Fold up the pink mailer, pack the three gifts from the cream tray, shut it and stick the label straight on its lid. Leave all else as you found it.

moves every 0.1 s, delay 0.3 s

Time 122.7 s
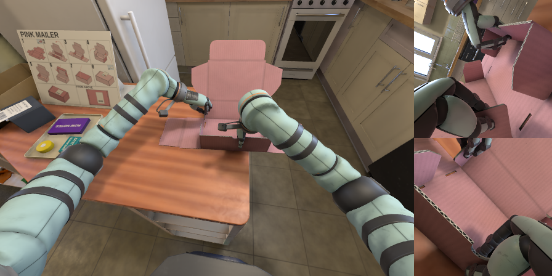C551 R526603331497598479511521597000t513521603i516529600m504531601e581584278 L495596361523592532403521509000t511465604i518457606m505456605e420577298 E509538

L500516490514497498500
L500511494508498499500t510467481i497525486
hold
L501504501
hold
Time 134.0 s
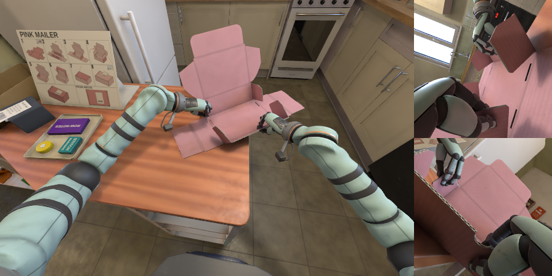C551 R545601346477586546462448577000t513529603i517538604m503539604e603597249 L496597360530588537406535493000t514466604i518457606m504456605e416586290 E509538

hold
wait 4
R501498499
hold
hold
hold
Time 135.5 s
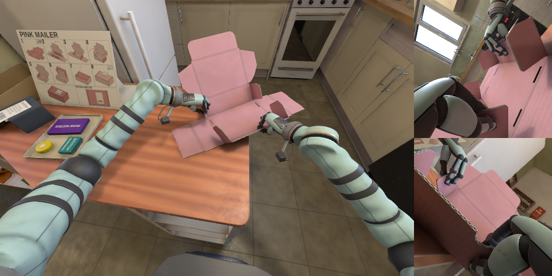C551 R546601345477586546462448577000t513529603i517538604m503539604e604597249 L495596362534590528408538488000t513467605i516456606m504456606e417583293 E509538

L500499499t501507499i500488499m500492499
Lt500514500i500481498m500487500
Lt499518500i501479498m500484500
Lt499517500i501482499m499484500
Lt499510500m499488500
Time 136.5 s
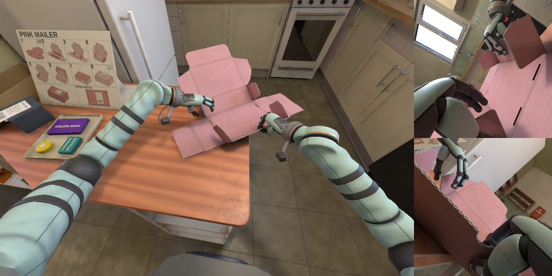C551 R546601345477586546462448577000t513529603i517538604m503539604e604596248 L495596362534590528408538488048t513491604i518430605m503430605e417583293 E509538

L500496498
L500491497
L500480496
L501467494
R497498497497502498500 L500464491499499500500
R492498493493506496500 L498469490498497499500
R489497490490509496500 L496478491496494499500
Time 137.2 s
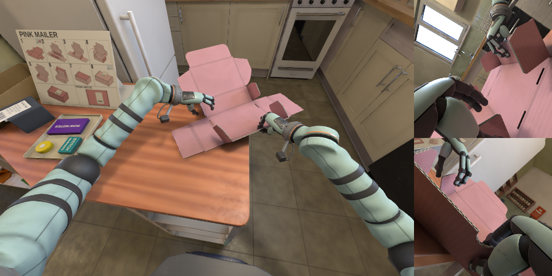C551 R546601345477586546462448577000t513529603i517538604m503539604e604596248 L495590361534590528408538488048t513491604i518430606m503430605e415580294 E509538

R488496489488510496500 L494487491495492500500
R488496490488510495500 L493493491495491500500
R489497490488509496500 L493495491495491499500
R489497490488509496500 L492495491494491499500
R489497490488509496500 L492495491494491500500
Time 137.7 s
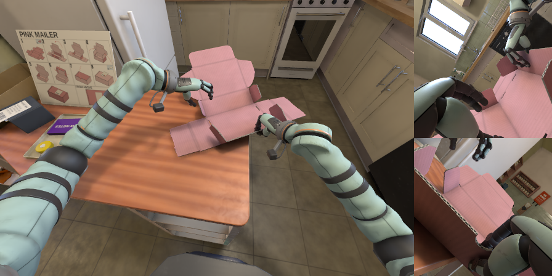C551 R541601341488593534470464589000t513529603i517538604m503539604e596598255 L493578357531591525410537476048t513491604i518430606m503430605e410574294 E509538

R489498491488509497500 L493495491495491500500
R489498492487509498500 L493495491495490500500
R488498492487508498500i497481488m501490494 L493497491495491500500
R488499492487508498500 L494498491495493500500e495501496
R489499492488509499500 L496501491496494500500
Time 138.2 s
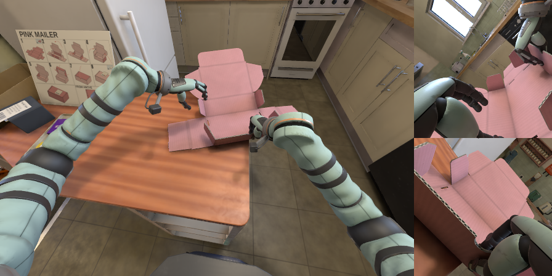C551 R536600336497599516484484597000t513529603i517538604m503539604e588597262 L489577353528593522416535459048t513491604i518430606m503430605e405572292 E509538

R489498493488509499500 L497504492498496500500
R489499493487509500500 L498506493499498500500
R489499494487509500500e483490513 L498508494499499500500
R489499494487508500500e494483516 L499510493
R489499494488508501500e501479517 L500510493
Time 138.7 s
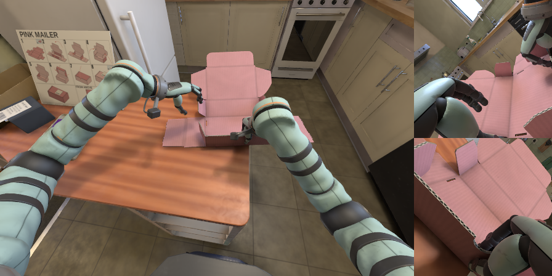C551 R529600331500599490502510599000t513529603i518538604m504539604e572595270 L486578348526595518423532445048t513491604i518430606m503430605e401573289 E509538

R492499495491507501500e503482514 L501508495
R497498497495504501500e501491507 L501503497
hold
hold
hold
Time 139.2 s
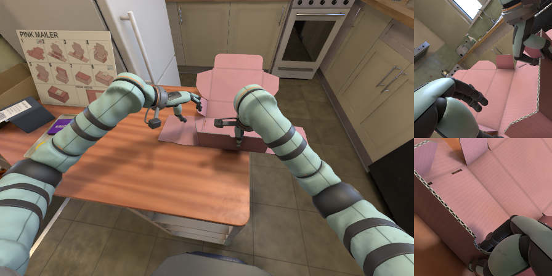C551 R523601328496596471515529595000t513529604i518538604m504539604e572588277 L485583345526595517423531444048t513491604i518430606m503430605e400575287 E509538

hold
hold
R501499498 L501497498
hold
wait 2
Le497493502
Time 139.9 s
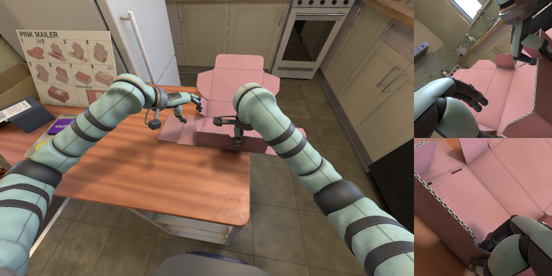C551 R523601328495595470516530594000t513528604i518538604m504539604e572587277 L485583345526595517423531444048t513491604i518430606m503430605e399575287 E509538

Le491480503
Le488472504
Le489469504
Le493475503
L500498500
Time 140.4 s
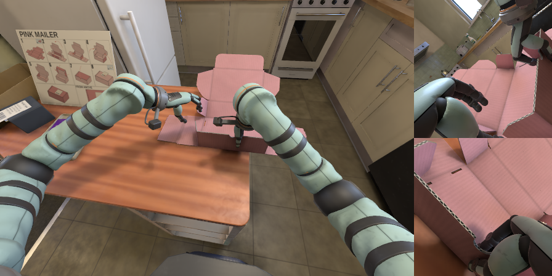C551 R523601328495595470516530594000t513528604i518538604m504539604e572587277 L485583345526595518423531445048t513491604i518430606m503430605e396568288 E509538

hold
hold
hold
R500502499 L501505500
R500506499499499500500e501502499 L501512501501499501500
R500507499499498500500e503501500 L501517501
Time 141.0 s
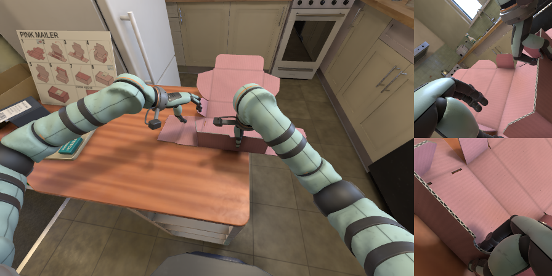C551 R523601328495595470516530594000t513528604i518538604m504539604e572588277 L485583345526595517423531445048t513491604i518430606m503430605e394561288 E509538

R500506500e502501499 L501519500
R501506500i497482489e501501499 L502519500
R501505499 L503519501499500500500
Ri497481489 L511514506498502499500
L521507510497503499500
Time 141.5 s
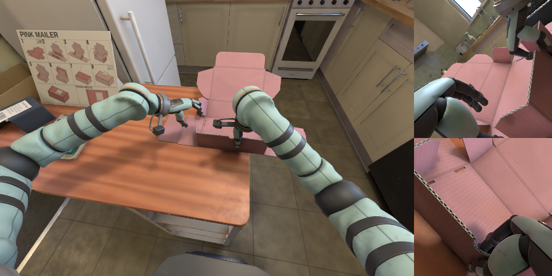C551 R523603329496595470514530594000t513527604i518537604m504538604e573588277 L485591346525595518423531444048t513491604i518430606m503430605e394566288 E509538

L528502508496504499500
L531499503495504498500
L531498496495504498500
L528495492496504498500
L511481497499507500500
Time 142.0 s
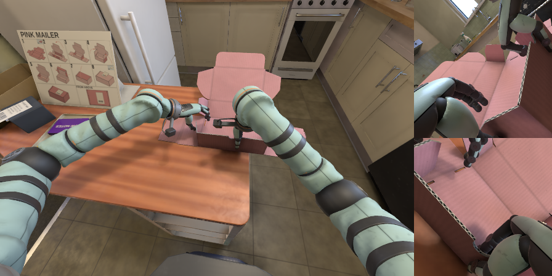C551 R523603329496595470514530594000t513527604i517536603m504537603e573587277 L493598349527595513421530446048t513491604i518430606m503430605e402570292 E509538

L493467504501510503500
L487467509503512504500
L489474510505513504500
L492482510507514503500
L493487511508514503500
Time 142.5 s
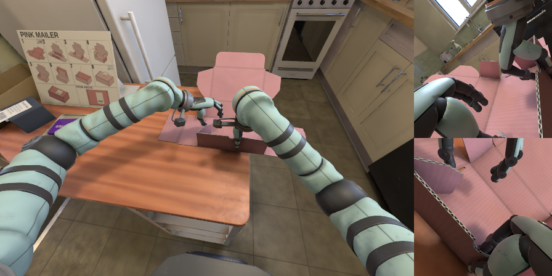C551 R523603329496595470514530594000t513526604i517536603m504537603e573587277 L502590348528596504415527455048t512491604i518430606m503430605e409566298 E509538

L494490511508514503500
L494492512508514503500
L493497515508514504500
L494501518508514503500
L494507521507515502500
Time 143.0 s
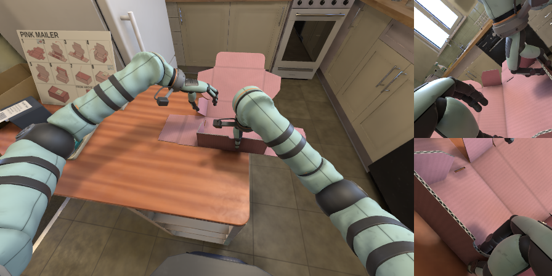C551 R523603329496595470514530594000t513526604i517536603m504537603e573587277 L496581355524597511404525485048t512491604i518430606m503430605e413561301 E509538

L495511522506514502500
L498508514504508501500
hold
L500499499501500501500
hold
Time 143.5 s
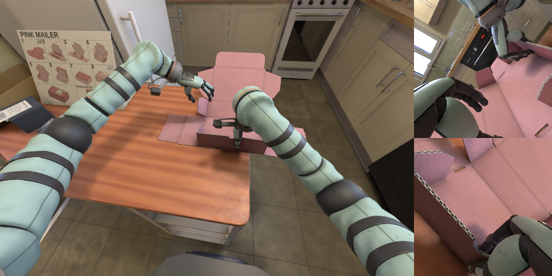C551 R523603329496595470514530594000t513526604i517536603m504537603e573587277 L493584366524596516403522514048t512491604i518430606m503430605e423561305 E509538

L500500500t500497500i500502500m500503500
R501505498 L498509502500501500500t500494500i500504500m500505500
R501506498e504500499 L496518503m500505500
R501507498e506498500 L497520503t500495500i500505500m500505500
R501508498e505499499 L500519503t500496500i500505500m500505500
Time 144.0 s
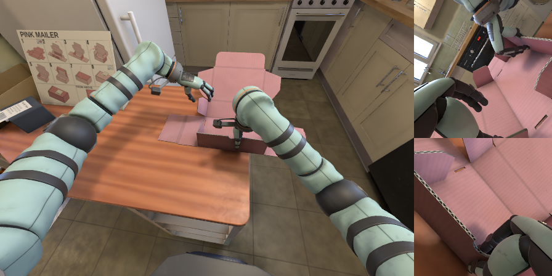C551 R523603329496595470514530594000t513526604i517536603m504537603e573587277 L493585366523596517403521515047t512491604i518431606m503431605e423561305 E509538

R501508498499500500500e503502498 L505513502t500496500i500506500m500505500
L508506500t500496500i500506500m500505500
L510501498t500496500i500507500m500505500
L510498497t500496500i500507500m500505500
L507498498t500496500i500507500m500505500
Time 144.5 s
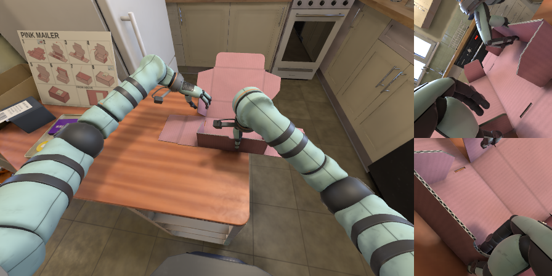C551 R523603329496595471514530594000t513526604i517535603m504536602e575585278 L492595368524596517404521516031t513483604i518439606m503439605e426565305 E509538

Lt500495500i500507500m500505500
Lt500495500i500507500m500505500
L501499499500501500500t500495500i500507500m500505500
Lt500495500i500507499m500505500
Lt500495500i500506499m500505500
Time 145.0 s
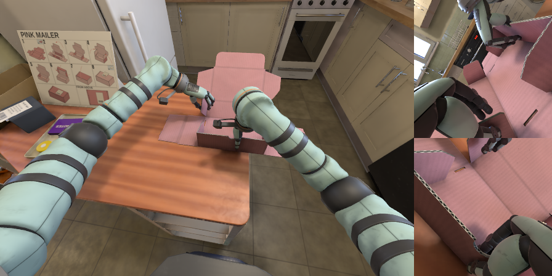C551 R523603329496595471514530594000t513526604i517535603m504536602e575585278 L496595368524596517404521516017t513477605i518449606m503447605e427565305 E509538

Lt500495500m500505500
Lt500494500m500506500
Lt500498500m500501500
Lt501487495i499509496m500503497
L500500501t503475488i498518491m501507495
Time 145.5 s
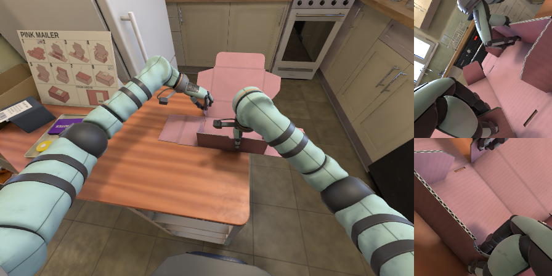C551 R523603329496595471514530594000t513526604i517535603m504536602e575585278 L496595367524596517404521517003t513471605i518457605m503454606e427565305 E509538

Lt504467481i497523487m501510494
Lt504469482
Li497524486m500511494
hold
L501499500
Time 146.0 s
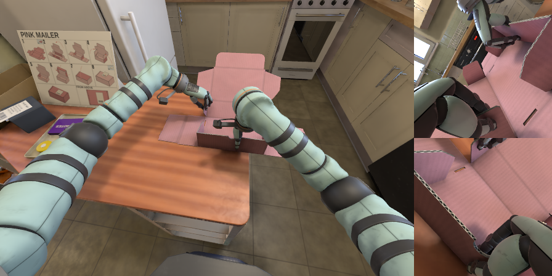C551 R523603329496595471514530594000t513526604i517535603m504536602e575585278 L496595368524596517404521517000t513467604i518458605m505456604e427565305 E509538

hold
Lt505469482m503509495
L500501497501499500500
L499504492503499500500
L498507487505499499500
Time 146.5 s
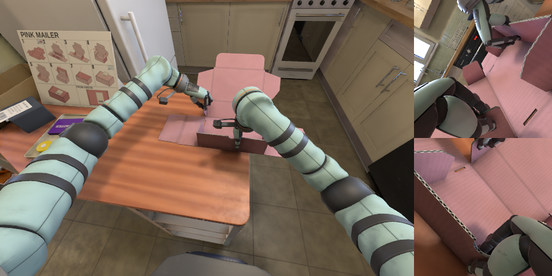C551 R523603329496595471514530594000t513526604i517535603m504536602e575585278 L496595368524596517404521517000t512467604i518459605m502457604e427565305 E509538

L498510486508498498500
L498512487512497498500
L499514487515497498500
L499515488517497497500
L498516489518496497500
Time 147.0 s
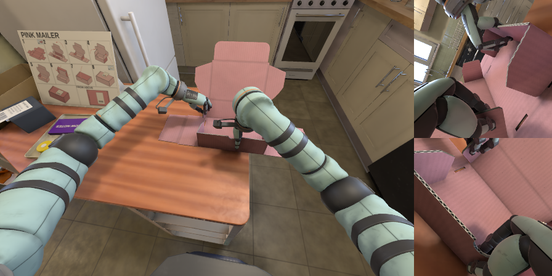C551 R523603330496595471514530594000t513526604i517535603m504536602e575585279 L495597363525593528404521516000t512467603i518458605m504456604e419570301 E509538

L499513492514497498500
L500508496506499499500t507471483i497525485m500511494
hold
L501503501500500500500
hold
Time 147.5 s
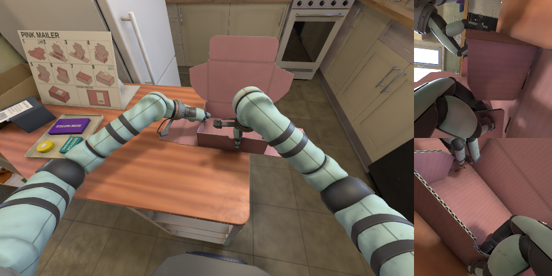C551 R523603330496595471514530594000t513526604i517535603m504536602e575585279 L494602358527579555404521517000t511466603i518458605m504456605e409582290 E509538

hold
L504502500500500500500
L507502500501500500500
L508502499502499500500
L508502499502498500500
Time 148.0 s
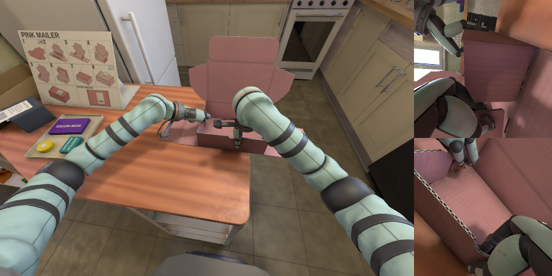C551 R523603330496595471514530594000t513526604i517535603m504536602e575585279 L494602358527578556404521517000t512466603i518458605m504456604e409582290 E509538

L508502499503497500500
L508502499504495500500e503504498
L508503498503495499500
L507503498502496499500
L505504498501497499500t507470483m500509495
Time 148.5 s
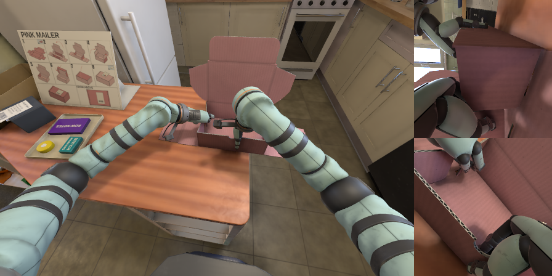C551 R523603329496595471514530594000t513526604i517535603m504536602e575585279 L498602357524575561403521514000t512467603i518458605m504457604e410584290 E509538

L503506499
L502507499500500500500
L502508499
hold
L502504500499501500500
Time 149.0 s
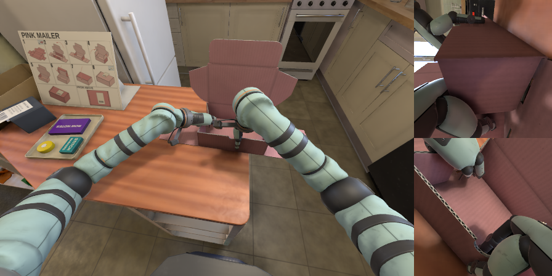C551 R523604330496596471514530594000t513526604i517535603m504536602e575586279 L499604357521572566403521508000t512467603i518458605m507457604e411588288 E509538

Lt508470483m497510494
hold
R500507498t503526490i498487492m500495497
R500505498t501510498i499495498m500498499 L501505501
R500503498t500499500i500501500m500501500 L501507501
R500501498t500499500 L501508500
R500499499t500499499i501501500m500502500 L501509500
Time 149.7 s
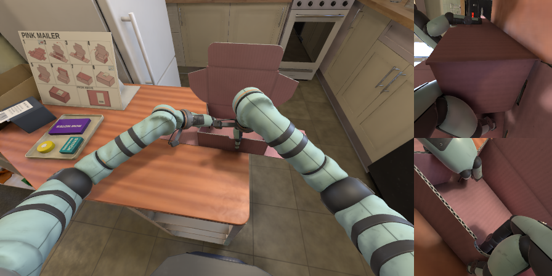C551 R523604330496596471514530594000t513526604i517535603m504536602e575586279 L499605357521572566403521508000t513467603i518458605m507458604e411588288 E509538

Rt500499499i500503501m500503500 Lt505469482i497523487m497509495
R501499499t500496500i500509501m500509501
Rt500491500i501524501m500518502
Rt500486501i501527500m500519503
R500499500t500484501i501524501m500519502
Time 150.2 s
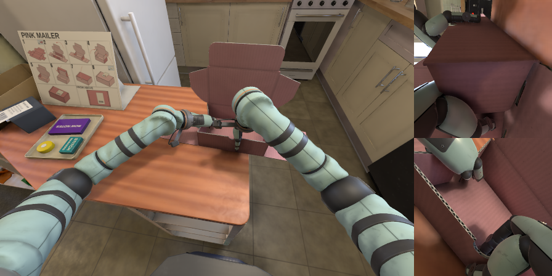C551 R523604329496595470514531594003t513522604i517536603m504538602e576585279 L499605357522572566403521509000t511466603i518458605m504457604e411588287 E509538

Rt500484500i500520500m500518501
R500499501t500491500i500512501m500516500
R500500502t500497500
R500500501t500502500
Rt500504500
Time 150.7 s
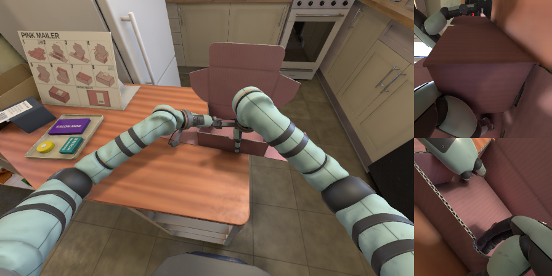C551 R523603329496595470514531594053t513503605i518570605m504566605e575585279 L499605357521573565403521508000t510466603i518458606m502457604e411588288 E509538

Rt500503500
hold
R501490500504499500500
R501472499511496499500e512487506
R500460500516494498500e515480509
R499458503517494499500
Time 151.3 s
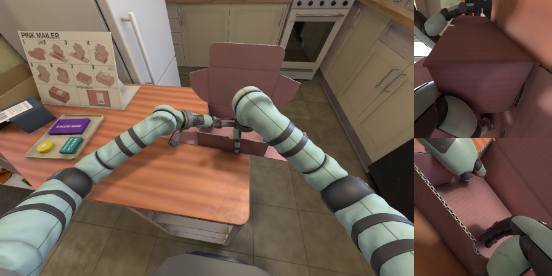C551 R523603329496595470514530594057t513504605i518574606m504574605e575585279 L499605357521573565403521508000t510466603i518458606m502457604e411588288 E509538

R497458508517494499500
R495457513517494499500
R493457517517494500500
R492459519517494500500
R490465524517494500500
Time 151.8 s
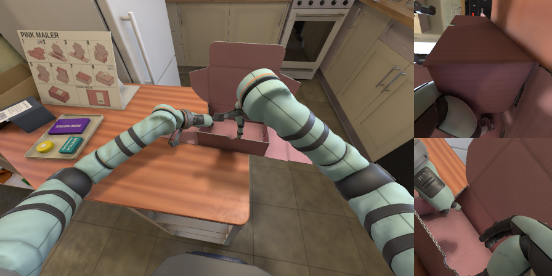C551 R522579334500600504502496600057t513504605i518574606m504574605e579575284 L499605357521573565403521508000t510466603i518458606m502457604e411588288 E509538

R486475529517493501500e491497504
R485486533516493502500
R486496535515493502500
R492502535513495501500
R499505532510497501500
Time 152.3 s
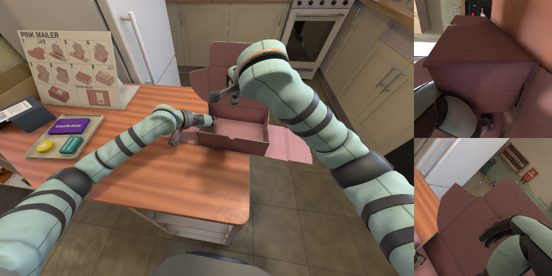C551 R515562349497594534491466593057t513504605i518574606m504574605e576570287 L499605357521573565403521508000t510466603i518458606m502457604e411588288 E509538

R504506530508497502500
R505507529507497502500m499501500
R505505523505498502500m499502500
R503502511m499504501
hold
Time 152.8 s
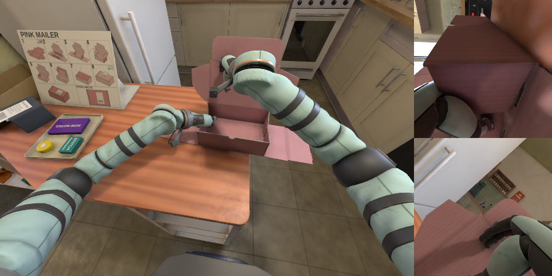C551 R513564365492587550485450585056t513504605i518574606m504572605e576569287 L499605357521573565403521508000t510466603i518458606m502457604e411588288 E509538

Rm500505501
hold
R500500501m500505500e495505499
Re484518496
Rm500505500e475526493
Re471527491
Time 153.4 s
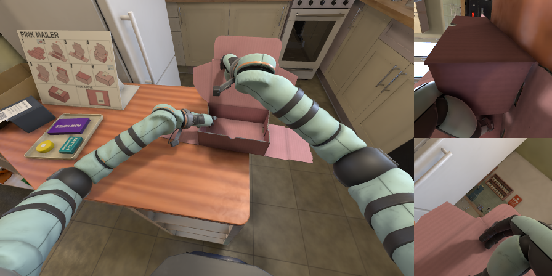C551 R514564370490585552485447583056t513504605i518574606m503573605e576570287 L499605357521573565403521508000t510466603i518458606m502457604e411587288 E509538

Re468524491
Re473518492
hold
hold
hold
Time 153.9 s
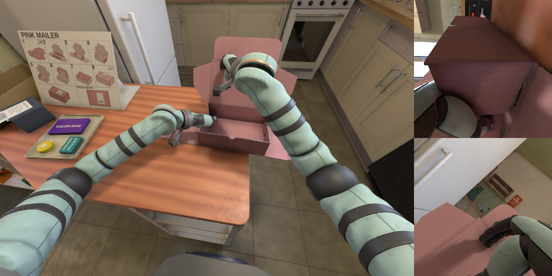C551 R514565370490585552485447583057t513504605i518574606m503575605e562583282 L499605357521573565403521508000t510466603i518458606m502457604e411588288 E509538

R519501485501497500500e522510492
R536501470503494500500e541520482
R543501465503493501500
R543502464502492502500m499500500
R541502464502492501500
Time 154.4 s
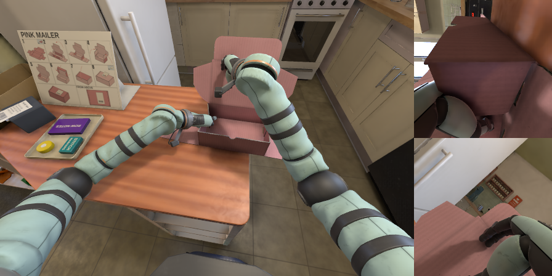C551 R519565365489584553482446582058t513504605i518574606m504576605e570587278 L500605357522573565403521508000t510466603i518458606m502456604e412587288 E509538

R541501465502492501500m500498500
R540503466502492501500m500497500
R540507467502492501500
R540512469503493501500
R539517472503493501500
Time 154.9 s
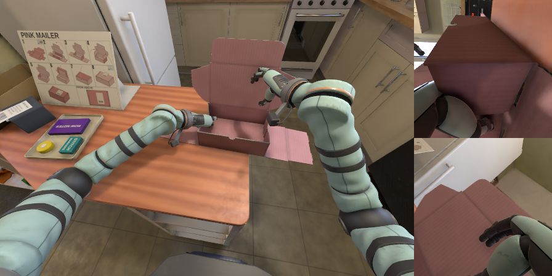C551 R541566346479580556472441575058t513504605i518574606m503576605e593596261 L499605357522573565403521508000t510466603i518458606m502456604e411587288 E509538

R538523474502494502500e524508448
R538527476502494502500e517508448
R537531478502494501500e514505449
R537533479502495501500e510503453
R537533480502495502500e504503458
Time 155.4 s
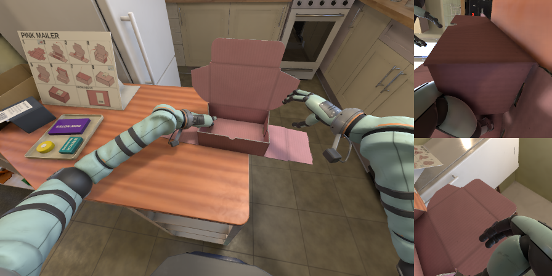C551 R560574332471577557465436569057t513504605i518574606m503574605e607599239 L499605357521573565403521508000t510466603i518458606m502456604e411588288 E509538

R536533480502495502500e498504465
R536534481503495501500e493506472
R534535481503495501500e490508479
R528537483502495501500e488509487
R520540487e486511493
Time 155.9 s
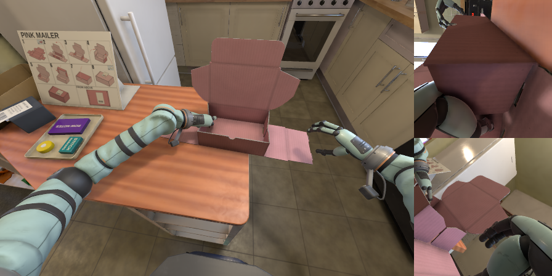C551 R581592320463573557461432562057t513504605i518574606m503574605e610602214 L499605357521573565403521508000t510466603i518458606m502456604e411587288 E509538

R510545491500498500500
R500545496
R487532508
R478515517
R480494517500499499500
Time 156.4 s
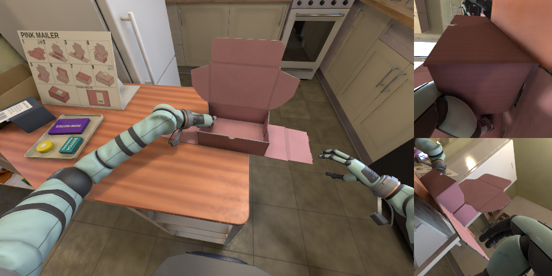C551 R594616311457570557458429556057t513504605i518574606m503574605e600609207 L499605357521573565403521508000t510466603i518458606m502456604e411587288 E509538

R487476513501497499500
R493467510501495499500m501500500
R496463509501494500500
R495463511502493500500
R491464514502492500500
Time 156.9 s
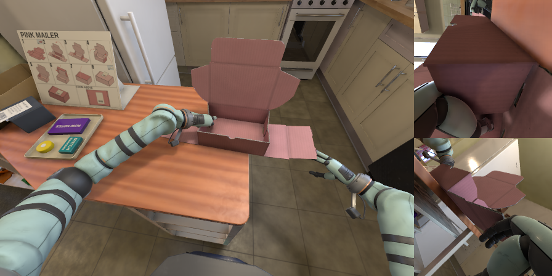C551 R586618318456570556456429555057t513504605i518574606m503574605e599610213 L499605357521573565403521508000t510466603i518458606m502456604e411587288 E509538

R487465516502491500500m500501500
R484468516503491499500
R480472517503491499500
R476475519502491500500
R473479520502491500500
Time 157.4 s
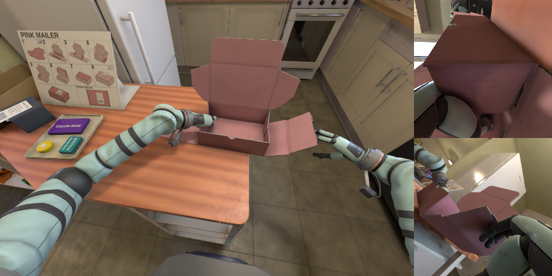C551 R581597325448568551448427544057t513504605i518574606m504574605e608602227 L499605357521573565403521508000t510466603i518458606m502456604e411587288 E509538

R470483520502491500500
R468487520502491500500
R470491519502492499500i500502500
R481494511502496499500
R493497503501499500500
